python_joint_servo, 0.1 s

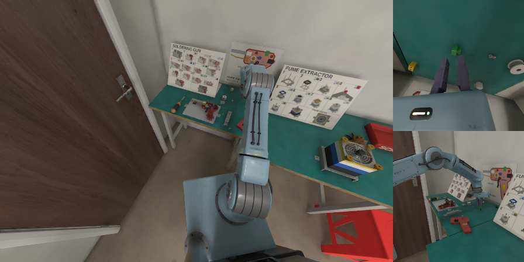R joints 21 65 -1 53 -28 73 -34, 694 -270 48, -5 -13 -99, 6 99 -13, 18. Torso joints 512. Head -9 55. Camera 11 174 688, 57 -8 -82, -15 -99 0
arm.servo_j([0.360, 1.137, -0.012, 0.928, -0.496, 1.270, -0.589])
arm.gripper.move(0.018)
torso.move(0.512)
head.move(-0.149, 0.960)

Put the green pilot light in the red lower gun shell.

arm.servo_j([0.405, 1.141, 0.020, 0.912, -0.408, 1.283, -0.504])
